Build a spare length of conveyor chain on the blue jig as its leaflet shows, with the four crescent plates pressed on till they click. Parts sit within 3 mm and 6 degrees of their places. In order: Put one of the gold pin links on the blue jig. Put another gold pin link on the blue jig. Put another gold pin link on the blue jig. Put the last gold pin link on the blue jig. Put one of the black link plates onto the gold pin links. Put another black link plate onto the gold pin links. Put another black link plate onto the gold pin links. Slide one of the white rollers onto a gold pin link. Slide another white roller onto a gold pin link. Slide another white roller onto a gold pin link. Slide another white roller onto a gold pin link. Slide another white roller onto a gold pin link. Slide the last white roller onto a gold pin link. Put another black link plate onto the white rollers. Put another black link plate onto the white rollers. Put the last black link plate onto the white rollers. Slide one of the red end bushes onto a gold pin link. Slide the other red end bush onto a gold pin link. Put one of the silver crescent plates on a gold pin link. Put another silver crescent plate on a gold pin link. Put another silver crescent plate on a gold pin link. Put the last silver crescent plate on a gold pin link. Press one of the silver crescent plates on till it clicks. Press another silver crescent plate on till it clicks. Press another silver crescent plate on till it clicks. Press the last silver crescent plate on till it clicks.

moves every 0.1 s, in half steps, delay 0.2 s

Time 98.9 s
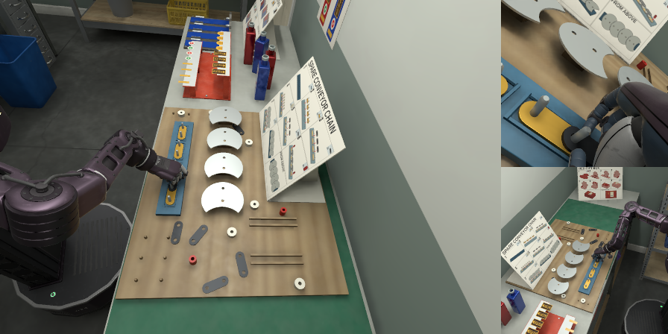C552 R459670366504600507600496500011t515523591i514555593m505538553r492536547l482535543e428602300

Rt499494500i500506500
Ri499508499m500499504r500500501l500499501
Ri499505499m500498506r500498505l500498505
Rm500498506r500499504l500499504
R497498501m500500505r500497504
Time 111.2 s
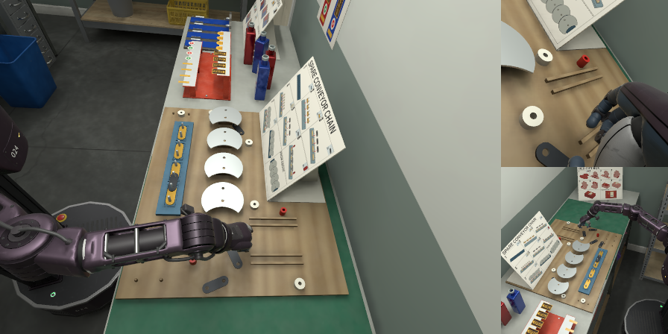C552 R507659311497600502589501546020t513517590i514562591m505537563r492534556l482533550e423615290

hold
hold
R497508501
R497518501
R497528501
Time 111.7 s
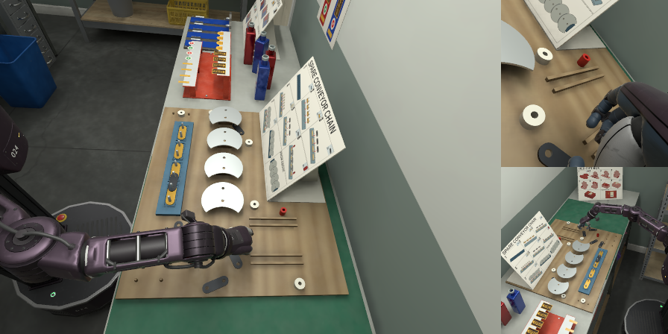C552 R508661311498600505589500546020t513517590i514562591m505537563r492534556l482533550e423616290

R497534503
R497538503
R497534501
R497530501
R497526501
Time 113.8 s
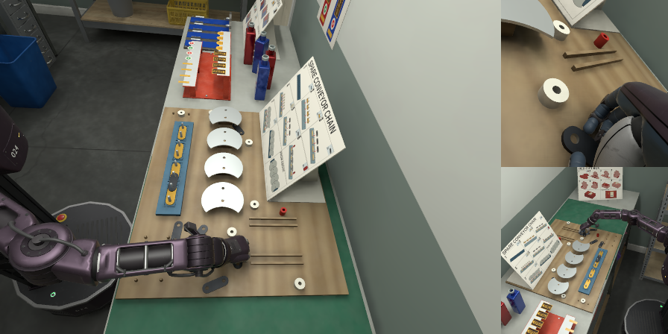C552 R508675311498600504589500546012t514521590i515554591m505537563r492534556l482533550e423623290

Rt500504499m500500497l501500498
Ri501495498m500500497r500500498l501500498
hold
Rm500500498r500501498
hold
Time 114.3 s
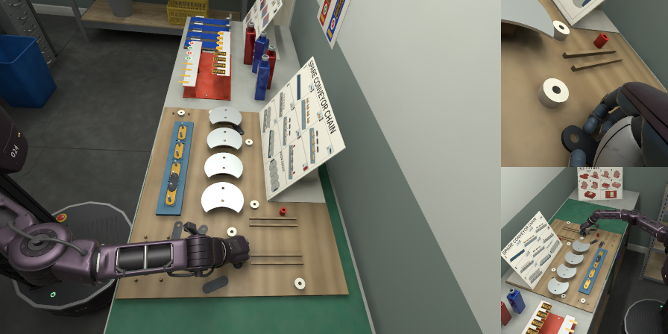C552 R507675311498600504589500546011t514522591i515554592m505537557r492534551l483533547e423623290

R499496502t500504498m500500499l500501499
R499492502t500505498i501493497m500500499r499501498
R497482501
R497474501t500507497i501491496m500500498r500500498l500500498e497482497
R497466501m500500498r500501498l500500498
R497462501
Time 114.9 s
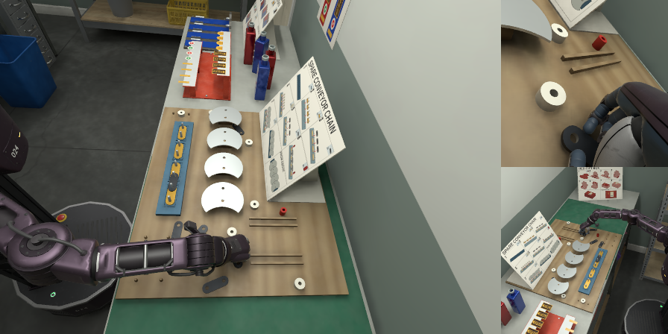C552 R508672311498600504589500546011t514522591i515554592m505537556r491535549l482534545e423621290

R497460501m500501498l500501499
R497458501
R496460505
R492462508
R487466516500502500500
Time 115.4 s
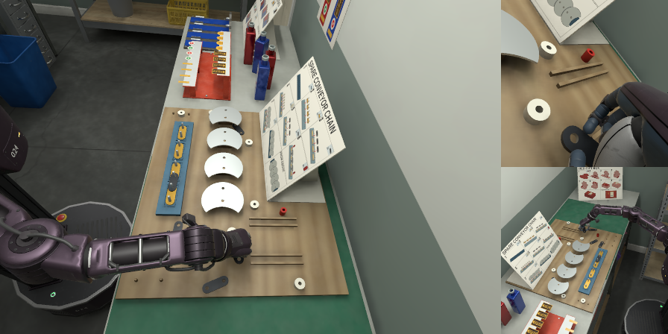C552 R508662311498600504589500546011t514522591i515554592m505538553r492536548l482535544e423616290

R479472530500506500500
R471478544500508500500
R465484552500508500500e483476480
R461486557500508500500
R460488559502510501500
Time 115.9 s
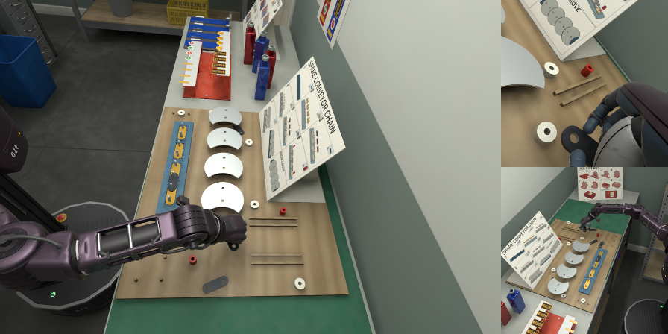C552 R502656319498600504591500542011t514522591i515554592m505538553r492536548l482535544e420611285

R460490559502510501500
R460494559500510500500
R460496559500510500500
R462496560500510500500
R462498560500510500500
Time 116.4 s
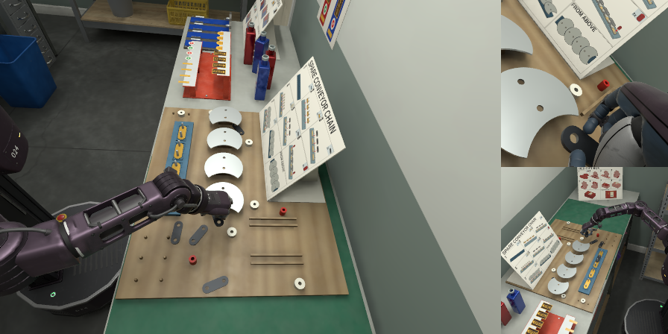C552 R492654336499600505595500532011t514522591i515554592m505538553r492536548l482535544e418607284

R462498560500510500500
R462498560502510501500e509482519
R460498559502510501500e510482522
R460498559499510502500
R460500559499510502500
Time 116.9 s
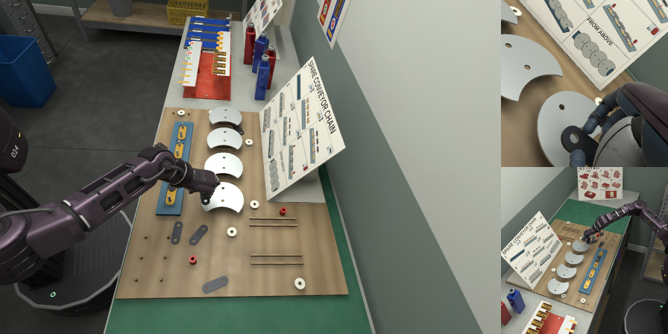C552 R483654350499600506597500525011t514522591i515554592m505538553r492536548l482535544e420604288

R462500560500510500500
R461500562500510500500
R459500561500510500500
R460500559500510500500
R461502557500510500500e517488548
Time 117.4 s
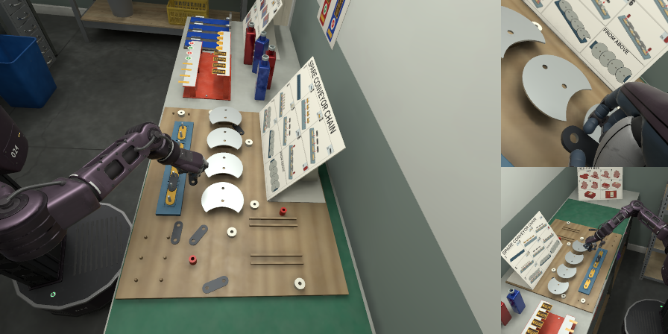C552 R474655365499600505599500515011t514522591i515554592m505538553r492536548l482535544e424602297

R462502560500510500500e514480554
R462504560500508500500e510470559
R460508559500506500500e509476560
R462512554500506500500e508482558
R467518547500506500500e505482556
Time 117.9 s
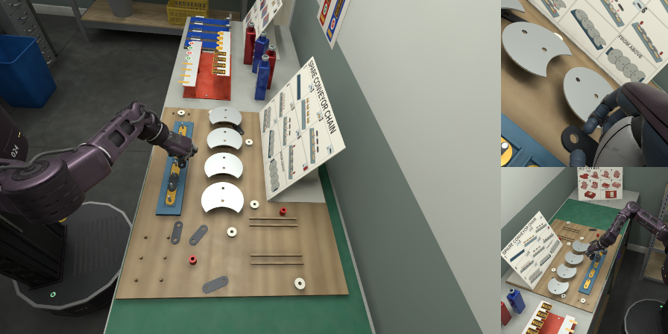C552 R463656382500600506600500507011t514522591i515554592m505538553r492536548l482535544e428596311

R476520536e502488546
R484520522500502500500
R493514510
R496508505
hold
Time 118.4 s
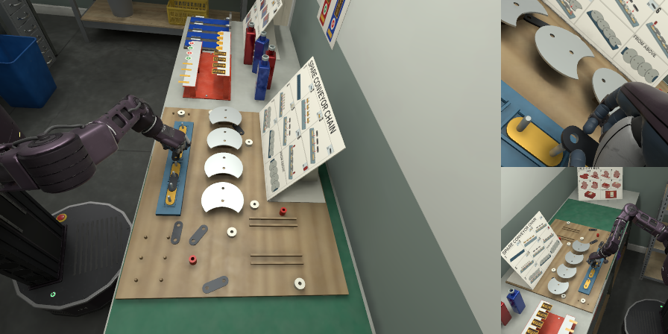C552 R459661388500600506600500504011t514522591i515554592m505538553r492536548l482535544e429595320

hold
hold
R498500499
R496504498497500501500
R496510498497500503500
R497512501
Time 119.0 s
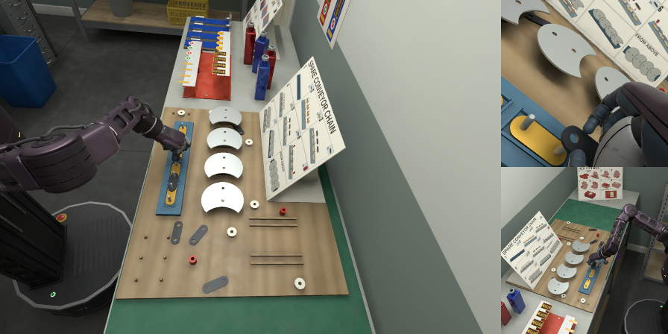C552 R459662388499600505600501504011t514522591i515554592m505538553r492536548l482535544e429595320

R497516501499500502500
R497518501
R497520501
R497522501
R497520501
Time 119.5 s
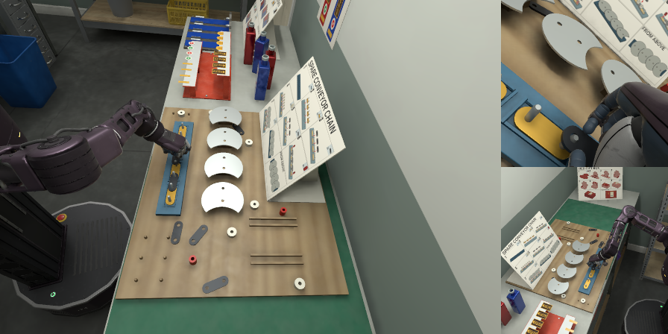C552 R459667388498600504600502504011t514522591i515554592m505538553r492536548l482535544e430598321

R497516501
hold
hold
hold
Rt500504498i501496498
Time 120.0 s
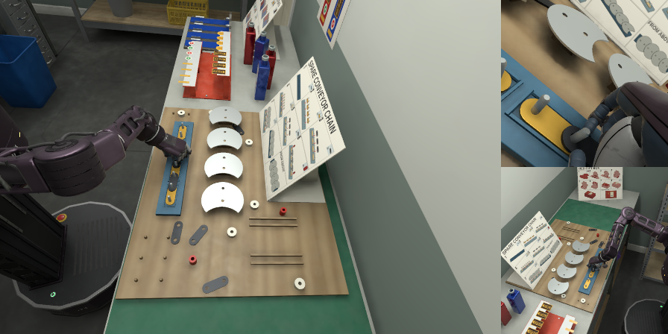C552 R459670388498600504600502504011t514522591i515554592m505538553r492536548l482535544e431600322

Rt499500500i500499500
Rt500498500i500502500
Rt499495501i499504500
Rt500493501i499508500m500499502r500500501l500500501
R497500501t500496500m500499505r500499504l500498502
Rt500498499m500500505l501498503
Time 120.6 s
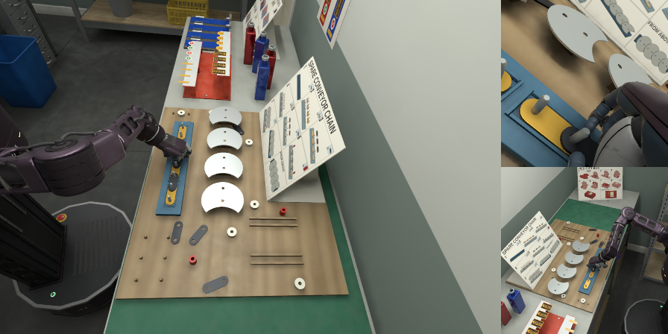C552 R459670388498600504600502504017t514518592i514558592m505538553r492536548l482535544e431600322

Rm500500505r500498505l500499502
R497496501t500500499m500500505l500500502
R497490501r500499503
R497480501l500500501
R497470501l500500501e494478498
